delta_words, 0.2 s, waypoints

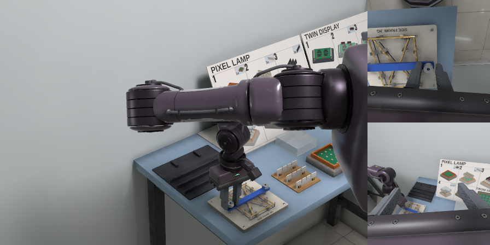R 427 528 1250, -81 37 46, 50 2 87, 110. L 121 946 1163, 0 100 0, -87 0 -50, 26. Base. Camera 991, 0 51 86, 100 0 0

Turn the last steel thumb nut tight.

R right 0 L right 0 tipaway 0 close 26 B500500500
